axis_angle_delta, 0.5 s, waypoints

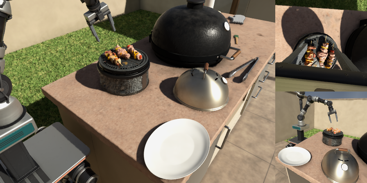R 656 58 306, 37 7 -93, 91 -22 35, 103. Camera -66 -810 743, 60 52 -61, 65 -76 -1

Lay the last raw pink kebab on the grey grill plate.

position: -4.5 -0.6 3.2; rotation: -0.98 -0.07 0.20 2.5; gripper: 12.8
